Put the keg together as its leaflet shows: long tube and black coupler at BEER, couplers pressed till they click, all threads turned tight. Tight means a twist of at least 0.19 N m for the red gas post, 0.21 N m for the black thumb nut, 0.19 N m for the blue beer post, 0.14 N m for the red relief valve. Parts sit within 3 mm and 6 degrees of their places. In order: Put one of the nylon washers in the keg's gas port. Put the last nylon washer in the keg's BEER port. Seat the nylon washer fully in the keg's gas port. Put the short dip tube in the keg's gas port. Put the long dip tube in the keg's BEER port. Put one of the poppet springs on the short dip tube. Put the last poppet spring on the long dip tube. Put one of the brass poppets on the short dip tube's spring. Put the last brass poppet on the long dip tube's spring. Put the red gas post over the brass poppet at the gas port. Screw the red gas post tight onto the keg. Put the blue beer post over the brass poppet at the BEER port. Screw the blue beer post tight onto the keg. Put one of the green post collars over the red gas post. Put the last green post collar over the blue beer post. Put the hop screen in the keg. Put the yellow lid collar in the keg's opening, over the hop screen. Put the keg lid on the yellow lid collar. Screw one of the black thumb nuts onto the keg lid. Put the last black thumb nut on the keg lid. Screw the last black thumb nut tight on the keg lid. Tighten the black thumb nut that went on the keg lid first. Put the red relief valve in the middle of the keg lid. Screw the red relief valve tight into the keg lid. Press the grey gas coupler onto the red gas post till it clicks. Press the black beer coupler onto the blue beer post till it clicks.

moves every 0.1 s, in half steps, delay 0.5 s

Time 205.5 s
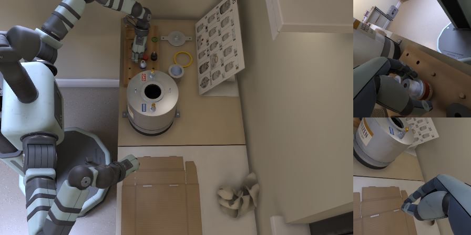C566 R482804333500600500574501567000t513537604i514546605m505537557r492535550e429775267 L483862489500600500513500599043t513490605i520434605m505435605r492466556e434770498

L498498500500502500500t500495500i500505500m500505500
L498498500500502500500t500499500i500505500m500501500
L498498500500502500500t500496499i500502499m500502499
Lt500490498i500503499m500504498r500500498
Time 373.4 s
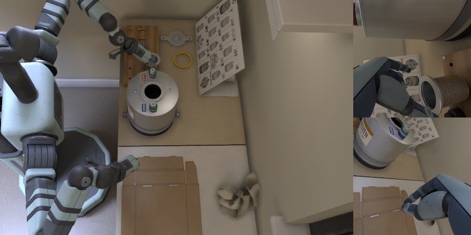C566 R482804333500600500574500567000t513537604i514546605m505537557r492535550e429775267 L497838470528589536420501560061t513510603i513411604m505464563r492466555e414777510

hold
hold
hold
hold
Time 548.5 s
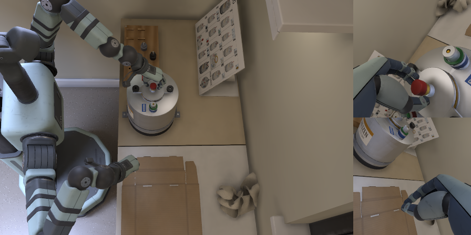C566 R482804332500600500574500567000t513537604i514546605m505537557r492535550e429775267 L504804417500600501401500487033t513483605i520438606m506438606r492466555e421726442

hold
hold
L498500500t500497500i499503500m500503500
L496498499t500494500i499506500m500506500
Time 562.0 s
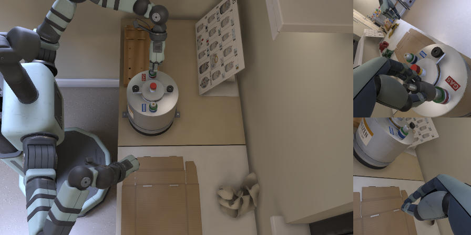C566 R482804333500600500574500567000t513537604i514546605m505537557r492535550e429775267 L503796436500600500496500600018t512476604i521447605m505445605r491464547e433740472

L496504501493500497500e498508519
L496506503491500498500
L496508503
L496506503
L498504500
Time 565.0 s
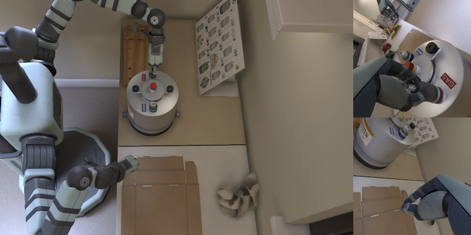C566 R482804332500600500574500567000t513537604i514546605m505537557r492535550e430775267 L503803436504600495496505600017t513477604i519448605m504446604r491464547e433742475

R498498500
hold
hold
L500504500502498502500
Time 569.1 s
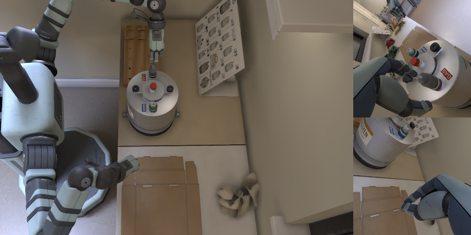C566 R482804332500600500574500567000t513537604i514546605m505537557r492535550e429775267 L503794448502600496489504599048t513491604i520431605m506431605r492466555e429741479

L498582562502486502500
L498582562502486500500
L498582562500486500500
L498580560500488500500
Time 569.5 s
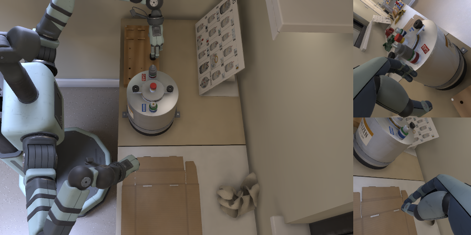C566 R482804333500600500574500567000t513537604i514546605m505537557r492535550e429775267 L502813466501600498478502598048t512491604i520431605m506431605r492466555e429746484

L497576554502490500500
L498570547502492500500
L498556531502494500500
L499542515
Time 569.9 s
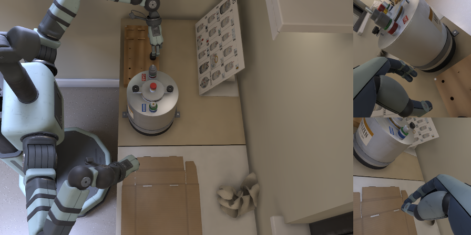C566 R482804333500600500574500567000t513537604i514546605m505537557r492535550e429775267 L502831480500600499468501595048t512491604i520431605m506431605r492466555e433755490

L499522504500500500500
hold
hold
hold
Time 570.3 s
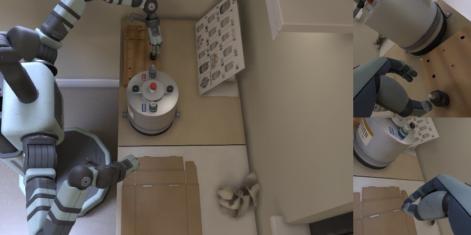C566 R482804333500600500574501567000t513537604i514546605m505537557r492535550e429775267 L502847490500600500462500593048t512491604i520431605m506431605r492466555e436764494

L498498498
hold
hold
hold
hold
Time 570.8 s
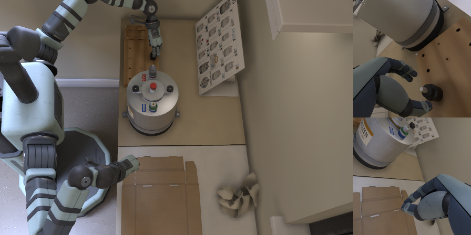C566 R482804333500600500574500567000t513537604i514546605m505537557r492535550e429775267 L502850491500600500462500593048t512491604i520431605m506431605r492466555e437766494

L498498498
hold
L498498498
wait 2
L500512498t500498500i500501500m500501500
L500526498t500494500i500505500m500505500
L500530500
L500528500t500495500i500505500m500505500
L498522500t500496500i500505500m500505500
L498514498t500496500i500505500m500505500
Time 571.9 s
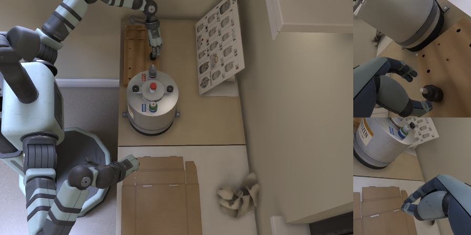C566 R482804333500600500574500567000t513537604i514546605m505537557r492535550e429775267 L502850490500600500462500593048t512491604i520431605m506431605r492466555e437767494

L498506498i500505500m500505500
Lt500496500i500505500m500505500
L498500500500502500500t500496500i500505500m500505500
Lt500496500i500505500m500505500
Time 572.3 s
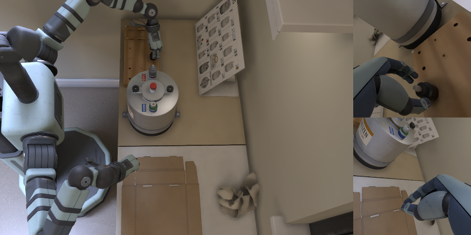C566 R483804333500600500574501567000t513537604i514546605m505537557r492535550e429775267 L502857490500600500462500593037t513485604i520436605m506436605r492466555e439771494

L498498498500502500500t500496500i500505500m500505500
Lt500501500i500505500m499500500
L498498500500502500500i500505500m500499500
Lt500495499i500502499m500503499
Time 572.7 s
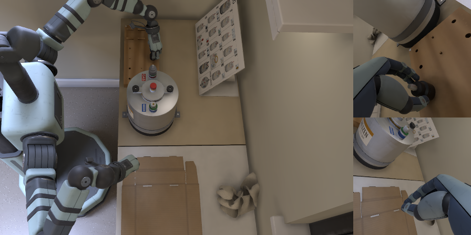C566 R482804333500600500574500567000t513537604i514546605m505537557r492535550e429775267 L502858490500600500462500593028t513482604i520442605m505441605r492466555e439771494

L498498500500502500500t501487497i499503498m500506498r500500498
hold
Lt501490498i499503499m500504499r500500497
L498500498t501490498i499505499m500505498
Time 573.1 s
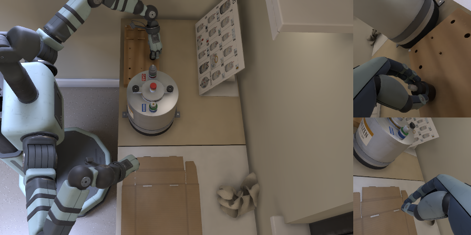C566 R482804333500600500574500567000t513537604i514546605m505537557r492535550e429775267 L502858490500600500464500593022t513480605i520447606m505445606r492466555e440772494

Lt501489498i499506499m500506498r500500498
Lt501488497i499506498r500500498
L498490498i499506498r500500498
L498470498t502486496i499507497m500507497r500500498
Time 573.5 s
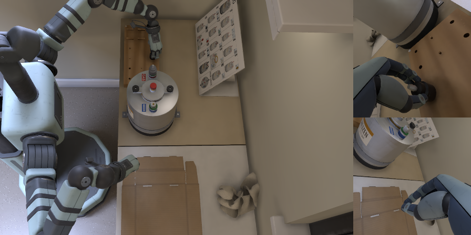C566 R482804333500600500574500567000t513537604i514546605m505537557r492535550e429775267 L502858490500600500465500594019t513478604i520447605m505446605r492466554e440772494

L492448489i499507498r500500498
L481432475t502486496r500499498
L473422461t501485496m499507497r500499498e463432489
L468414452i499508497m499508497
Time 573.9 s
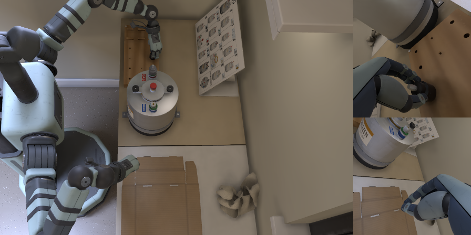C566 R482804333500600500574500567000t513537604i514546605m505537557r492535550e429775267 L502858490500600500465500594019t513478604i520448605m505446605r492466551e440772494

L467412448502500500500t501484495r500499499
L466412446r500499499
L464412446
L465412448
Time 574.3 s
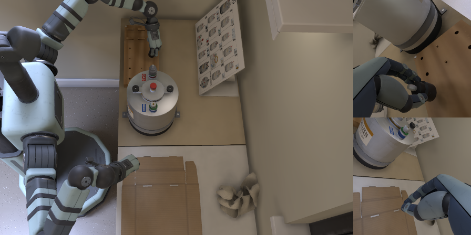C566 R483804333500600499574501567000t513537604i514546605m505537557r492535550e429775267 L501848488500600500465500594019t513478604i520447605m506446605r492466549e436764493

L466414446500498502500
L469414441
L476420435
L483426428
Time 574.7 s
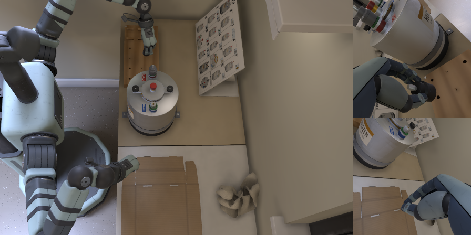C566 R482804333500600500574501567000t513537604i514546605m505537557r492535550e429775267 L494830476500600501465500594018t513477604i520448605m505446605r492465547e426748488

L493436418500498500500
L502446412
L513458405
L523470403
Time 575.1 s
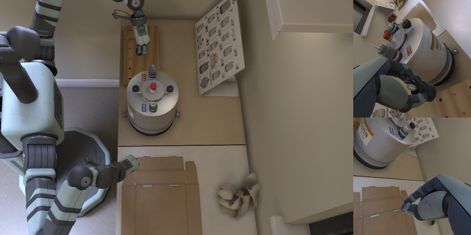C566 R482804333500600500574501567000t513537604i514546605m505537557r492535550e429775267 L488811464500600501464499593018t513477604i520448605m505446605r492464547e414736482

L531482402
L535492403
L537498402500498500500
L539500404
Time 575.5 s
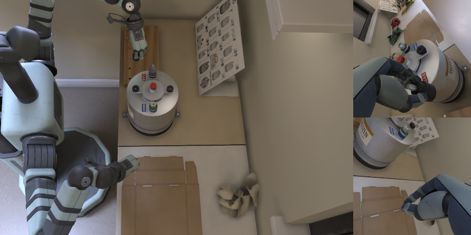C566 R482804333500600500574500567000t513537604i514546605m505537557r492535550e429775267 L486796446500600501463499593018t513477604i520448605m505446605r492464547e409731476

L538500408
L536502415
L525510436
L513522463
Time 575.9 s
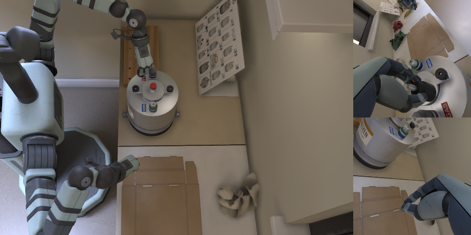C566 R483804333500600500574501567000t513537604i514546605m505537557r492535550e429775267 L493792424500600500463500593018t513477604i520448605m505446605r492464547e418730468

L505520485
L500510498
hold
L496498503500500498500
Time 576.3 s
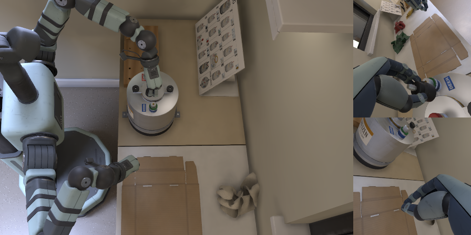C566 R483804332500600500574500567000t513537604i514546605m505537557r492535550e429775267 L502792404499600500462499593018t513477604i520448605m505446605r492464547e429731456

hold
hold
hold
hold
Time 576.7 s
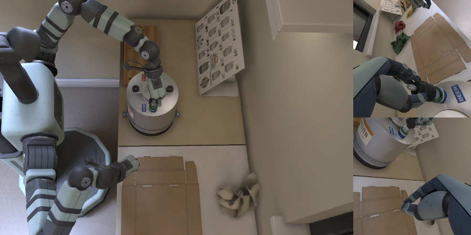C566 R482804333500600500574500567000t513537604i514546605m505537557r492535550e429775267 L504796398499600500462500593018t513477604i520448605m505446605r492464547e433733452

hold
hold
L497500505
hold
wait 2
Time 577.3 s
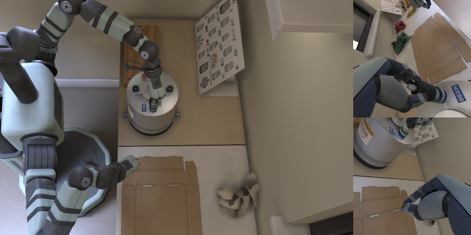C566 R482804333500600500574500567000t513537604i514546605m505537557r492535550e429775267 L504796398500600500462500593018t513477604i520448605m505446605r492464547e433732452

L498498500498500498500
L498500500495500497500
L496502501493500493500t502485496m500509496e501504516
L496502501492500491500
hold
L498502502498500498500
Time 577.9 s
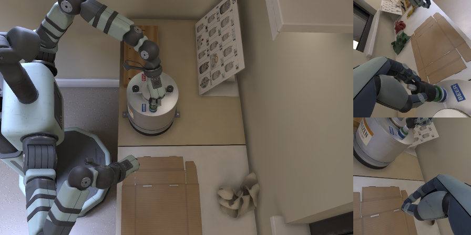C566 R482804333500600500574500567000t513537604i514546605m505537557r492535550e429775267 L504796399500600500462500593018t513477604i520448605m505446605r492464547e433732453

L498504500
L498506502
L496504503
L496504503
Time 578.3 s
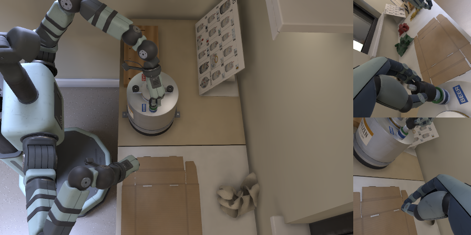C566 R482804333500600500574500567000t513537604i514546605m505537557r492535550e429775267 L504796398504600496462506592018t513478604i520448605m505446605r492464547e432733455

L496504501
L496508501
L498510500
L498510502
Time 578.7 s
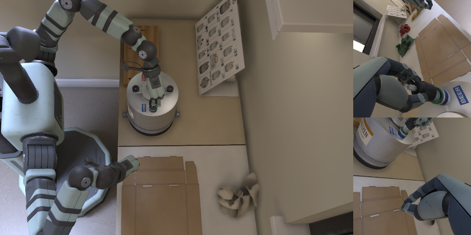C566 R483804332500600500574500567000t513537604i514546605m505537557r492535550e429775267 L505797398505600495462507592018t513478604i520448605m505447605r492464547e433733456

L496508503
L496506503
L496504503
L496504501
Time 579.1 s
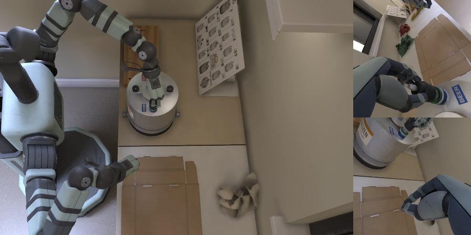C566 R482804333500600500574500567000t513537604i514546605m505537557r492535550e429775267 L505799398505600495462507592018t513478604i520448605m505447605r492464547e433733456

hold
hold
hold
L496502503t504475491i498512496m499513495
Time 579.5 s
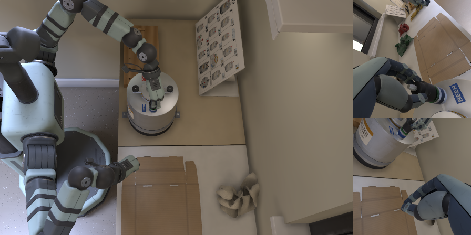C566 R482804333500600500574500567000t513537604i514546605m505537557r492535550e429775267 L505801398505600495462507592018t513478604i520448605m505447605r492464547e434734456

L496506503t505466484i497517493m499517491
L496510503t505465484i497517493
L496514503i497518493m499519491
L496520503
